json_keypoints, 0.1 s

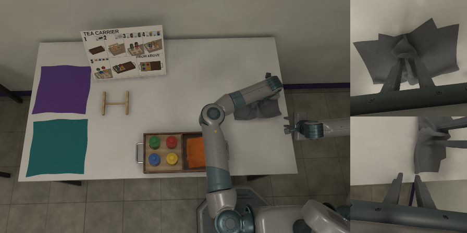R 547 -151 92, 42 1 -91, 91 2 42, 30. L 663 -24 39, 0 0 -100, 4 -100 0, 32. Base. Camera 141 436 1417, 32 0 -95, -1 -100 0
{"right": {"points": [496.3, -152.8, 201.2, 524.0, -151.9, 81.8, 569.7, -150.9, 103.0]}, "left": {"points": [663.2, -24.4, 158.5, 663.9, -50.1, 38.5, 661.7, 1.5, 38.6]}, "base": [0.0, 0.0, 0.000]}

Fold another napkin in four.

{"right": {"points": [496.3, -152.7, 201.1, 524.0, -151.9, 81.7, 569.8, -150.9, 103.0]}, "left": {"points": [663.4, -23.9, 163.5, 663.9, -49.5, 43.5, 661.9, 2.1, 43.6]}, "base": [0.0, 0.0, -0.001]}
